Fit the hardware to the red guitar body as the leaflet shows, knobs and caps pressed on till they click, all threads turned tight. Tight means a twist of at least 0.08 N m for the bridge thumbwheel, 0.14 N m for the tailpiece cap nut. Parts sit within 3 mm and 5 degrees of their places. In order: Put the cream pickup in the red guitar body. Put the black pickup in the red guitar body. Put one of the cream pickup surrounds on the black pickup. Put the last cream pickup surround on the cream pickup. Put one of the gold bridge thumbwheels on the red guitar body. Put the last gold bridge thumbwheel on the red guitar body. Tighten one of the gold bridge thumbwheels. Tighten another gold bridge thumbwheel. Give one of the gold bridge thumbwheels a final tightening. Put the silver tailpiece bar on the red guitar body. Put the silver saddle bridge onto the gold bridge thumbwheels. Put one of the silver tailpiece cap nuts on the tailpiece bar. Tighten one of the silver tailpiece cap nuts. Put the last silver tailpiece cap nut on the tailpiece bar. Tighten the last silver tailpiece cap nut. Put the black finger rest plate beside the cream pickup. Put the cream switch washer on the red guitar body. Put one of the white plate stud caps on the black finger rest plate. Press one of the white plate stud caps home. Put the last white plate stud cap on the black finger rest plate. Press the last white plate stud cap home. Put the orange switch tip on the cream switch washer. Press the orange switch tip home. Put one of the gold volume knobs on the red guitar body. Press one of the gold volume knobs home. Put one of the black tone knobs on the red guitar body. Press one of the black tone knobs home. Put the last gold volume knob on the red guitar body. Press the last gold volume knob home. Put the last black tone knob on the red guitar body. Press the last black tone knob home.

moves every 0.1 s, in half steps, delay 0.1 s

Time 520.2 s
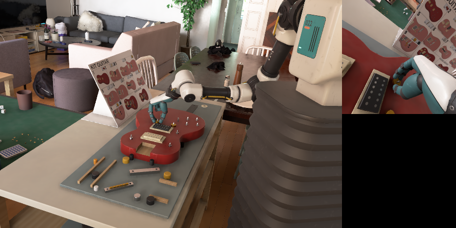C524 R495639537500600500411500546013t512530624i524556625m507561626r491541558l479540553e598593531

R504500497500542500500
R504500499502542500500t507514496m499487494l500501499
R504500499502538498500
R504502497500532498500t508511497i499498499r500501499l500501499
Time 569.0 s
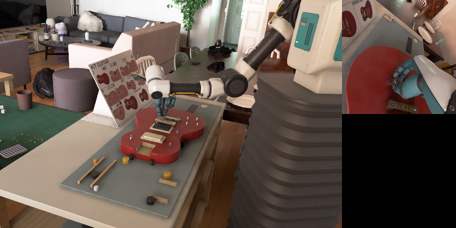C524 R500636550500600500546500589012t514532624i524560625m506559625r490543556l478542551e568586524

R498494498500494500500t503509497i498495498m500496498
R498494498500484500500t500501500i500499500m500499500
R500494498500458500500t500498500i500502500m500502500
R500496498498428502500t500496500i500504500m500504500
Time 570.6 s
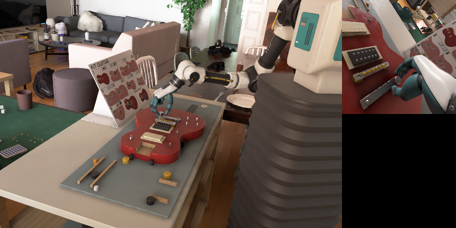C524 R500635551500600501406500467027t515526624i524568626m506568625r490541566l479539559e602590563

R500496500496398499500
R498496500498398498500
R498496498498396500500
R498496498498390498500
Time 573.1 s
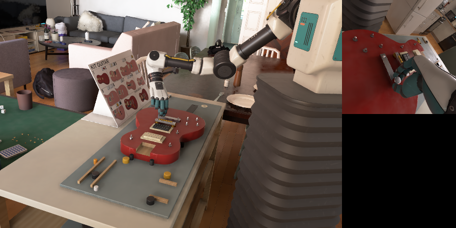C524 R499635551500600499530499405012t514532624i525560626m506560625r490540562l479539556e563576557

R504496501500600502500t503514495i498491496m500494497r500500497l500500498
R504496501500612502500t503516494i498489496m500493496l500500498
R504496499500612500500m500492496r500501497l500500498
R504496497498608500500l500501498
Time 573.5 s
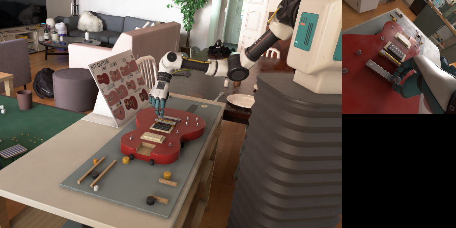C524 R499635551501600501466501406012t514533624i525561626m506560625r490540559l479540553e581581568

R504496497498606502500r500501498
R504494497500604502500
R503494495500604502500t504516495m499492497r500501499l500501499
R503496495502604502500
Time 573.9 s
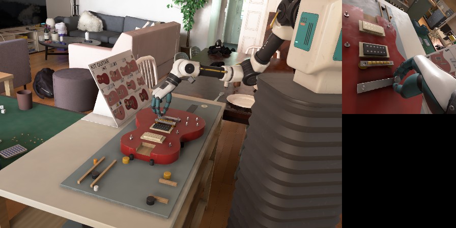C524 R499635551501600499413500451012t514533624i525560626m507560625r490541557l478541552e597585571

R501496496502606500500
R501496496502608500500t505516495i497489496r499501499
R501496496502612500500
R501496496502616500500
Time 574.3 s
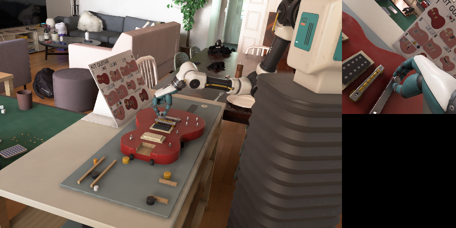C524 R500636551500600499402501521012t515533624i525560626m506559625r490543556l478542551e603594554

R499496494502620500500
R499494494502622500500
R499494494502622500500
R497494496502620500500
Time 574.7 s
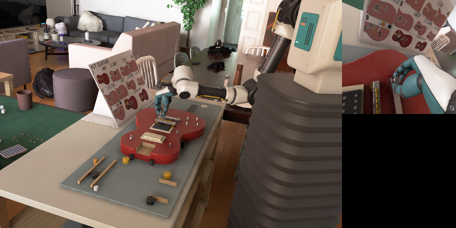C524 R500636551500600499447501585012t515533624i525560626m506559625r490543556l478542551e595597533

R497494496502620500500
R497494496502618498500
R497494496500596498500
R498494498500572500500
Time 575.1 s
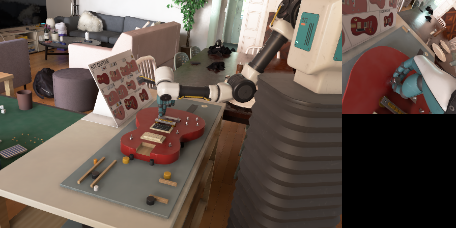C524 R500636550500600500523500597012t515532624i525560626m506559625r490543556l478542551e577591525

R498494498500540500500
hold
R498494498500504500500
hold
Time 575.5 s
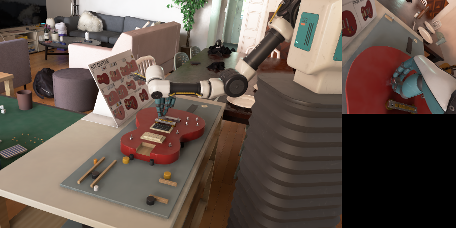C524 R500636550500600500546500589012t515532624i524560626m506559625r490543556l478542551e568586524

hold
R498494498500494500500t503510497i498494498m500497498
R498494498500484502500t500501500i500499500m500499500
R500494498500458502500t500498500i500502500m500502500
R500494498498430502500t500496500i500504500m500504500
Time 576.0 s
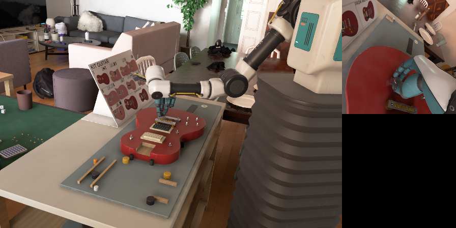C524 R499636550501600500542500591013t514532624i524561626m506559625r490543556l478542551e569586524

R502496498500400500500t500494500i500507500m500507500r500499502l500499501
R504496497500382500500t500496500i500506500m500507500r500500504l501498503
R504496499500374502500i500503500r500499503l501497504
R504496501500374502500t501500500m500501500r500498506l501499505
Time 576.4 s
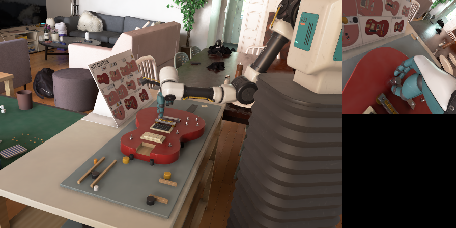C524 R499635550501600499483501599026t514526624i524567626m506567625r490542558l478541552e584594526

R504498499500372502500
R502498500500374502500r500499505l500500502
R500496498498376502500i499500500r500500502l500500502
R500496498498382502500r500500502
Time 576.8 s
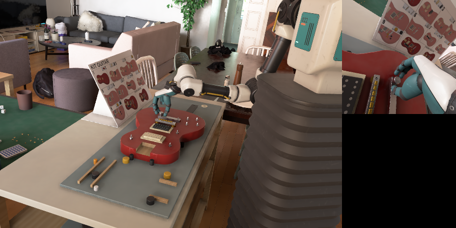C524 R500635551501600500414501551027t515526624i524568626m506568625r490540564l479539557e600597541

R502496498498386500500l500500502
R502496498498390500500
R500496498498394500500
R498496500496396501500
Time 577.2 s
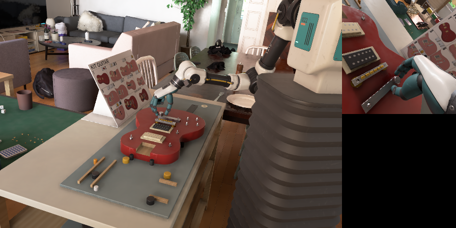C524 R500635551500600501403501475027t515526624i523568626m506568625r490540566l478539559e602590563

R498496500498398498500l501500500
R500496500498396498500
R500496498498396498500
R500494498498392498500
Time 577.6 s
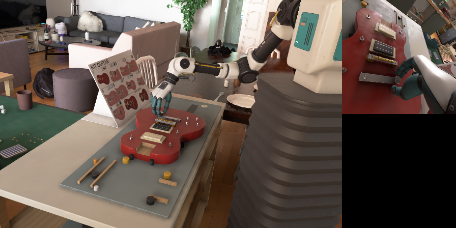C524 R500636551500600501442501418027t515526624i523568626m506568625r490540566l479539560e591583572

R500494498498384498500
R499494496498392498500
R501494494498412498500
R503494495499444496500
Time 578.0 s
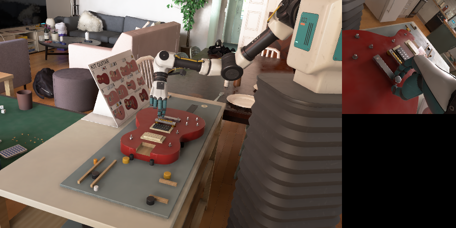C524 R499636551499600500513500401027t515526624i523568626m506568625r490540566l479539560e570579562

R504494497499472496500
hold
hold
R504496497
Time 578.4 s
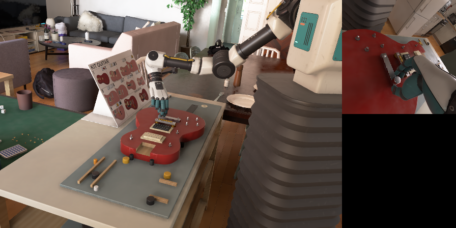C524 R499635551500600499538499407027t515526624i523568626m506568625r490540566l479539560e562576556

Rt500505500i500494500m500496500
hold
Rt500505500i500493499m500495500
Rt500504500i500493499m500495500
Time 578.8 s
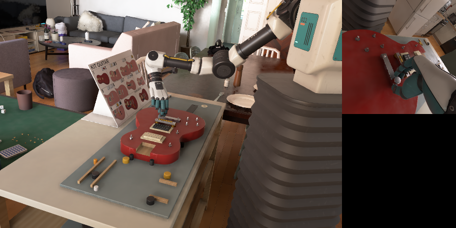C524 R499635551500600499537499407019t515530624i523563626m506565625r490540566l479539560e562576555

Rt500502500i500499500m500495500
Rt500499500m500495500
Rt500503499i500497499m500499499
Rt501510497i499493498m500497498r500500498l500500499
R502496500500502502500t501515496i499491498m500495498r500500497l500500497
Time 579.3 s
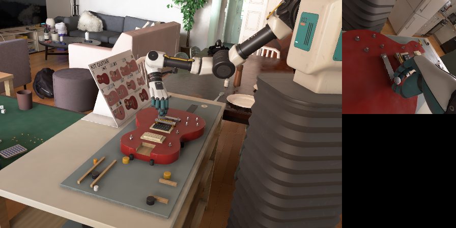C524 R499635551501600499537499407015t515531625i524561626m506560625r490540566l479539560e562576555

R502496500500518502500m500495498l501500497
R504496499500540500500t501512497r500500497
R504496499502572500500t502513496i498491497m500494497r500500497l501501498
R504496501502600500500t503515496l500500498
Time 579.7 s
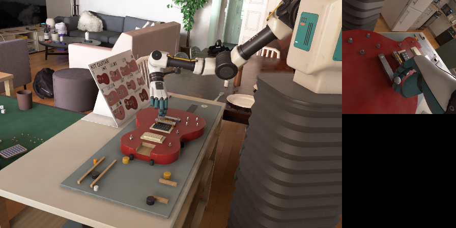C524 R499635551500600500520500402013t514533624i524560626m506560625r490540563l479539556e566577558

R504496501500610502500t503517494i498490496m499493496r500500497l500500498
R504496499498610502500l500500498
R504496497498608502500m500492496r500501497l500501498
R504496497500606500500t504516495m500492497l500501498
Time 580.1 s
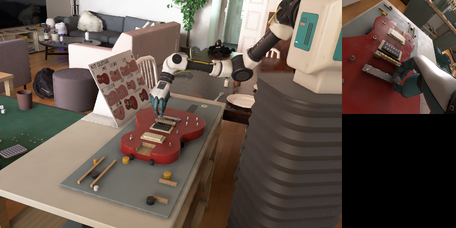C524 R499636551501600500450500413012t513534624i525560626m506560625r490540559l479540554e586582571

R503496495500606500500
R501496496500604502500t505516495r500501498l500501499
R501496496500604502500
R501496496502606502500
